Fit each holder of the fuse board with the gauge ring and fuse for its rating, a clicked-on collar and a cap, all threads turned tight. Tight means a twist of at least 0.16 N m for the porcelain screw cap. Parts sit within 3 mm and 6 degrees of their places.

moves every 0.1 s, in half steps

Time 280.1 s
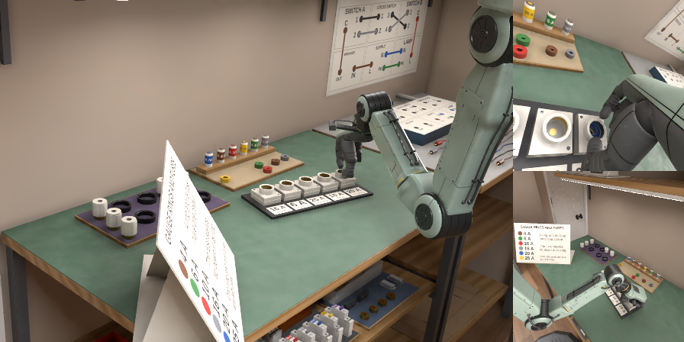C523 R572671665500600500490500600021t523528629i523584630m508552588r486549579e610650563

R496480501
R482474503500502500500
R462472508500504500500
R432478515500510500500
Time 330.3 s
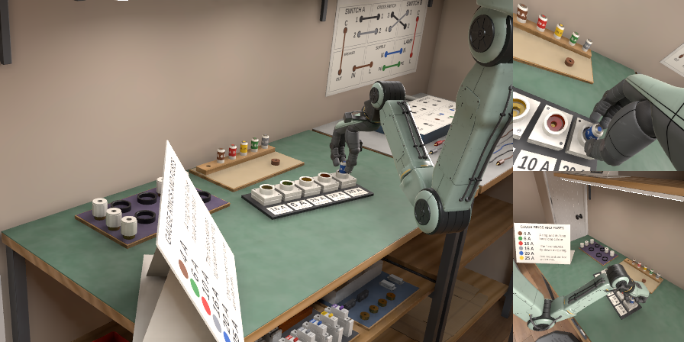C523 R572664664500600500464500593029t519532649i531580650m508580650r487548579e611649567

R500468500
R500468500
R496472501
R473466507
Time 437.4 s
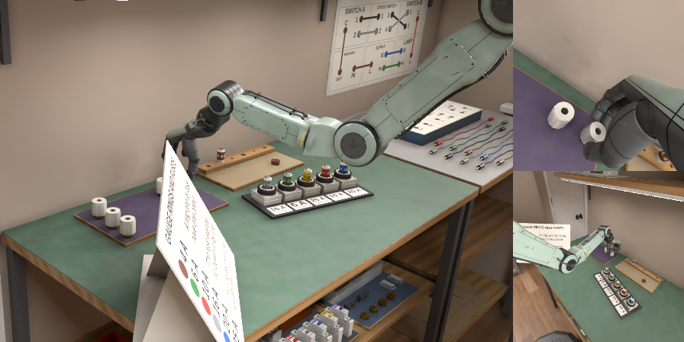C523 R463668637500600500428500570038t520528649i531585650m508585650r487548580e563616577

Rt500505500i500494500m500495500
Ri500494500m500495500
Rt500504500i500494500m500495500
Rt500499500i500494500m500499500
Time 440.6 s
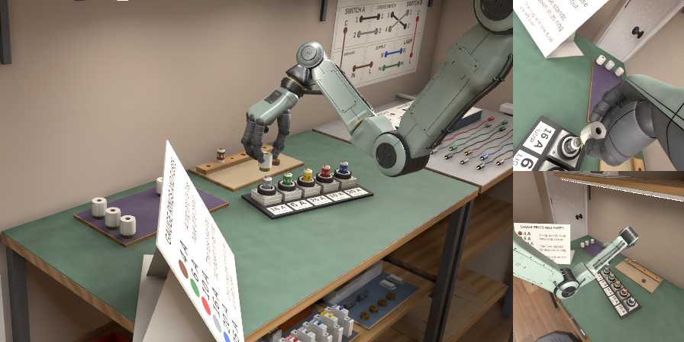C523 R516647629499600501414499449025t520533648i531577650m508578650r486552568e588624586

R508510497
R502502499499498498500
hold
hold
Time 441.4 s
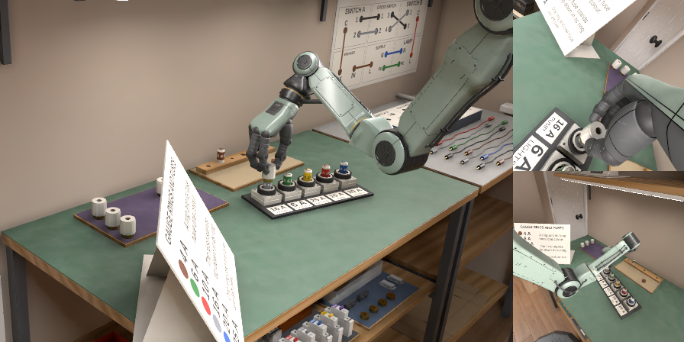C523 R519656629500600499425499434025t520533648i531577650m508578650r486552568e588623587

R500530500500480500500
R500520500
R500510500
hold
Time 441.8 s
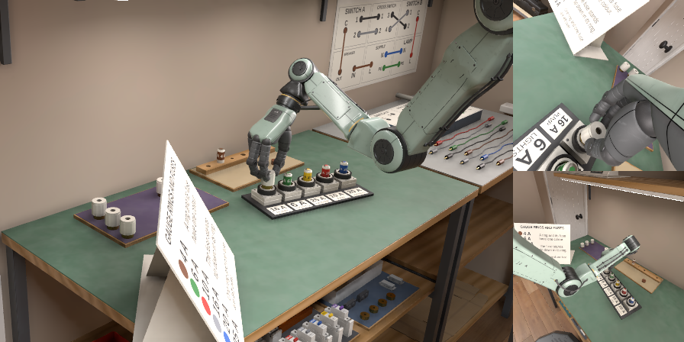C523 R519659629500600500429499429025t520533648i531577650m508578650r486552568e587623588

hold
R501502502500516500500
R501502502500534500500
R500502500500550500500
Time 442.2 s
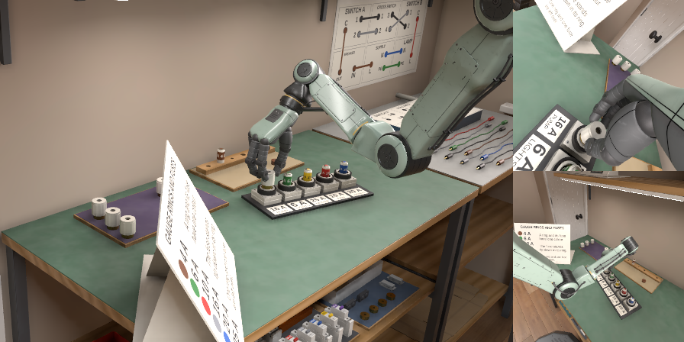C523 R519659629500600500419499442025t520534648i531577650m508578650r486552568e589625585

R500502500500564500500
R501502502500572500500
R501502502502572499500
R501502502502572499500
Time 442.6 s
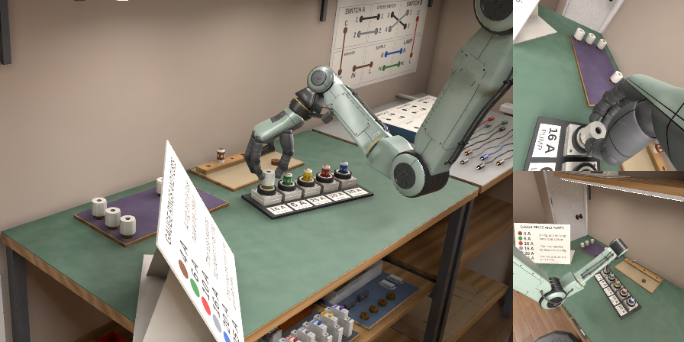C523 R519659629500600500400500491025t520534648i531577650m508578650r486552568e597630574

R501502502500572500500
R503502500501572502500
R503502500503572500500
R501502502500572500500
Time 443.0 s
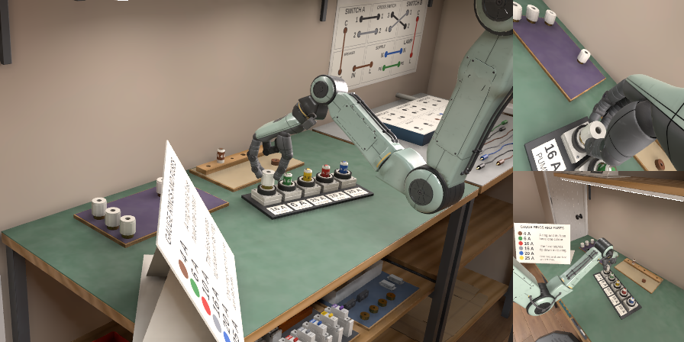C523 R519660628500600500410500544025t520534648i531577650m508578650r486552568e603634563

R501502502500570500500
R503502500502568499500
R503502500502568499500
R501502502500568500500
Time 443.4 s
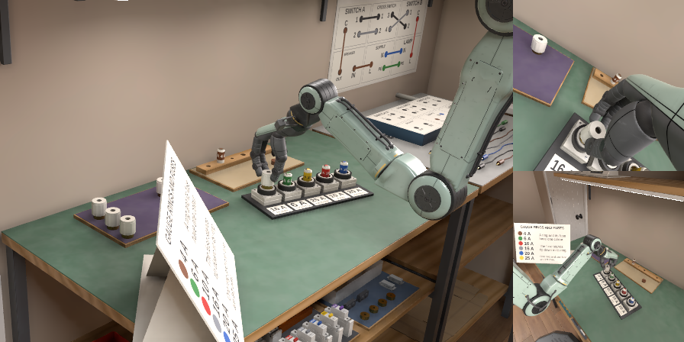C523 R519660629500600500439500579025t520534648i531577650m508578650r486552568e603635558

R503502500500568500500
R503502500502568499500
R503502500500570497500
R503502500499570498500
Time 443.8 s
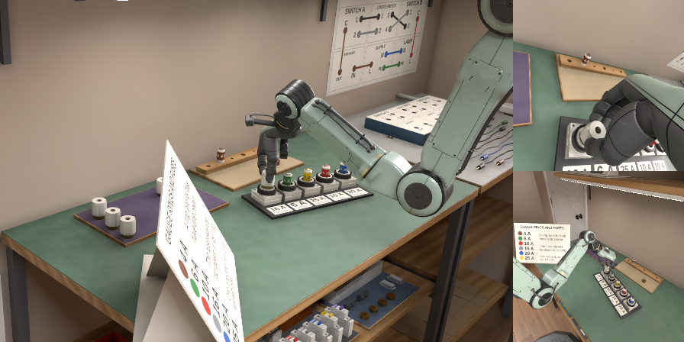C523 R519660629500600500494500600025t521534648i531577650m508578650r486552568e597634559

R504502502500570500500t500517496
R504502502499570498500
R503502500499570498500
R503502500500550497500
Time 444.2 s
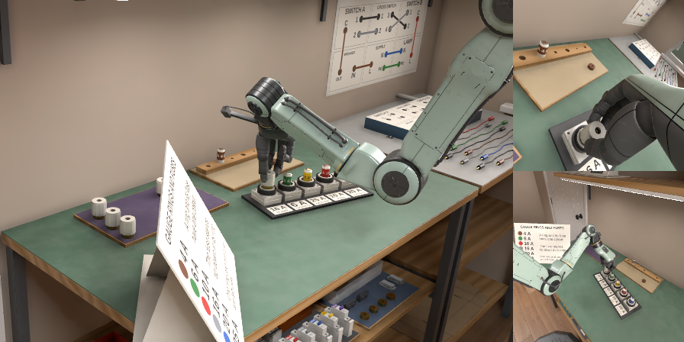C523 R518660629499600501544500590025t520533649i531577649m508577649r486552568e584630563

hold
hold
Rt501516495i498492498m500493497
Rt500507498i499497499m500497499
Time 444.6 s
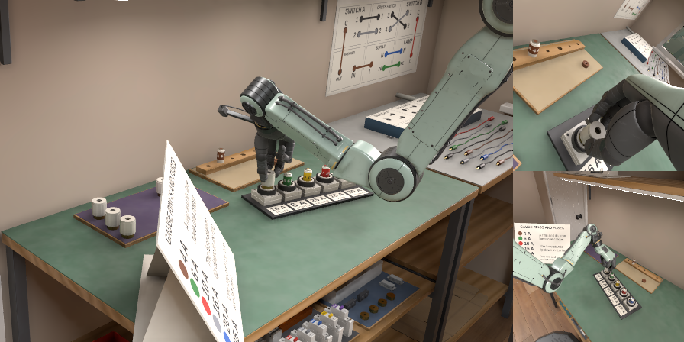C523 R518660629500600501548499588025t520533648i531577650m508577649r486552568e582628564

R503502500498492501500t499500500i500501500m500501500
R504502499498482501500t500499500
R504500499499460498500i500501500m500501500
R503502500499438498500t499500500i500501500m500501500
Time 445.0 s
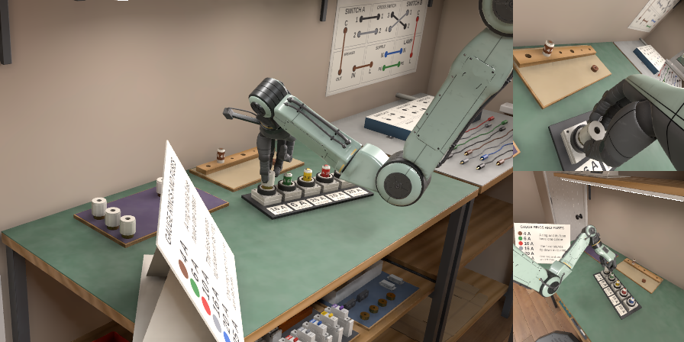C523 R519660629501600500528500596029t520530649i531579650m508579650r486552568e586630562

R500500500500428500500t499499500i500502500m500502500
R500498500501424502500t499497500i500503500m500504500
R500498500500424503500
R500498500500426503500t500499500i500502500r500499502
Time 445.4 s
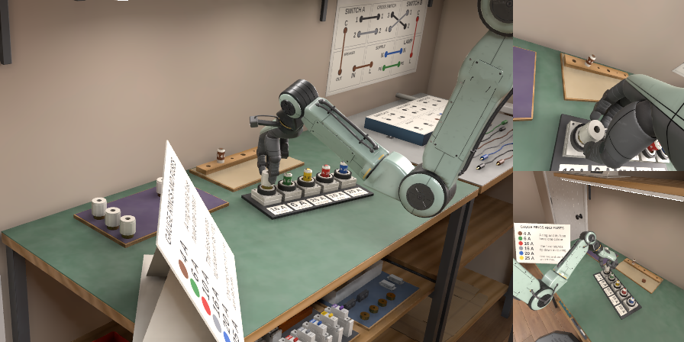C523 R519660629501600500473500596035t519528649i531582650m508582650r486552568e598634559

R498498501501428502500i500502500m500501500r500497507
R498498501501430502500m500501500r500497508
R500498500500432503500i499501500r500498508
R500498500500434503500r500499505
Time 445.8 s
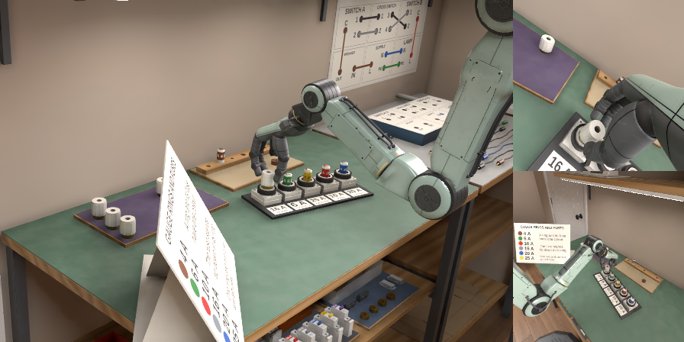C523 R519660629500600500428500570036t519528649i531583650m508583650r487549577e604635558

R500498500501432502500r500500503
R500498500500430500500
R500498500498430501500r500500501
R498498501498430501500
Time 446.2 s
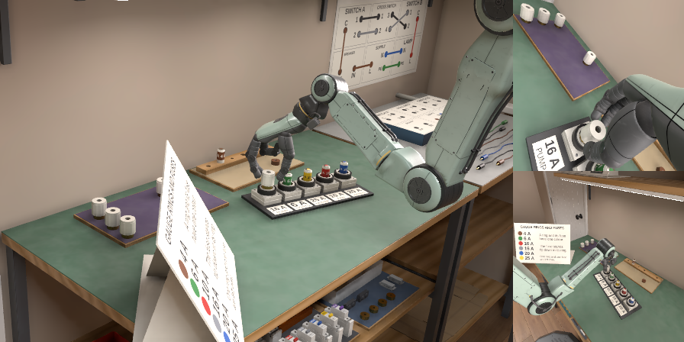C523 R519660629500600500405500530036t519528649i530583650m508583650r487549579e602634564

R498498501498428501500
R498498501498426501500
R500498500498426501500
R500498500500428500500
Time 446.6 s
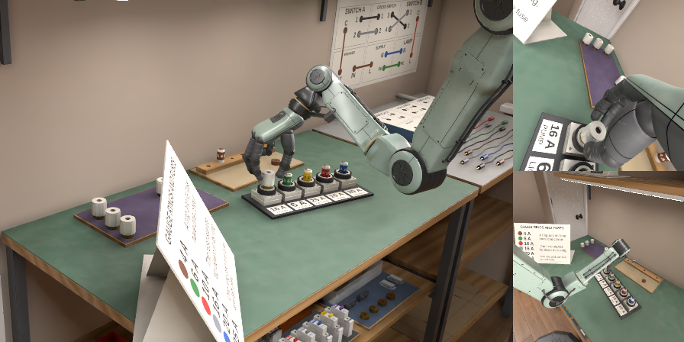C523 R519660629500600500405500468036t519528649i530583650m508584650r487548579e596630576

R498496501500428500500
R498496501499428498500
R500498500499444498500
R499498498497474500500
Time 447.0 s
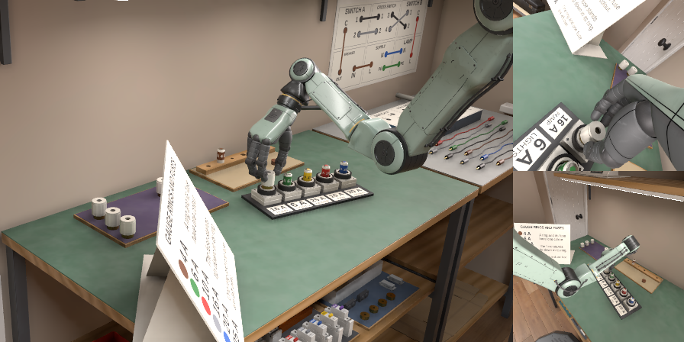C523 R519659629500600500428500431036t519528649i530583650m508584650r487548579e587623587

hold
R500498500500500500500
hold
hold
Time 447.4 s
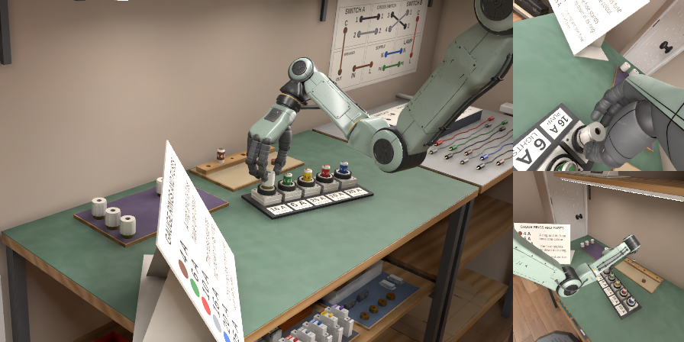C523 R519659629500600500430500429036t519528649i530583650m508584650r487548579e587623588

Rt500504500i500497500m500497500
Rt500505500i500496500m500496500
R502500499500502500500t500505500i500496500m500496500
Rt500505500i500496500m500496500
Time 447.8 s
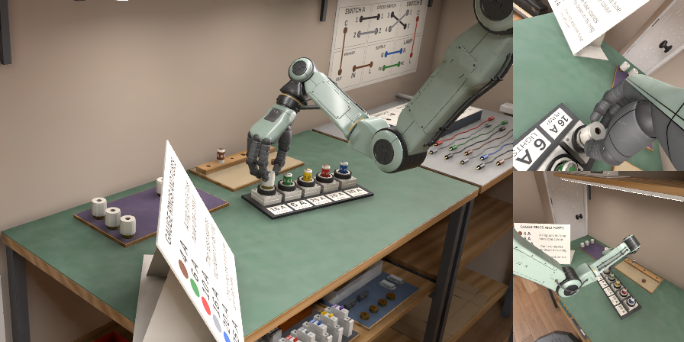C523 R519659629500600500429500429029t519532649i531580650m508580650r487548579e587623588

R500500500500502500500t500499500i500496500m501500500
R500500500500506500500t500501500i501500500
R500500500500514500500t501509498i500498499m500497499r500500499
R500500500500526500500t502516496i499495498m499493498r500500496
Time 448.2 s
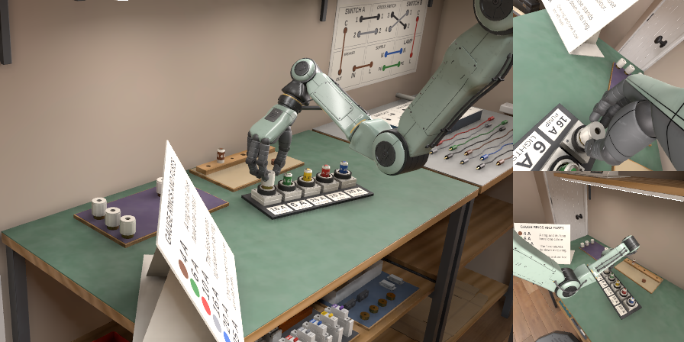C523 R519659629500600500424500435027t519533649i531579650m508580650r487548579e588624587

R500500500500546500500
R500500500500562500500i499494499m500493498r500500496
R499500498501570502500t501515496i499493498r500500497
R499500498503570500500t501516496i499492498m500492497r500500497
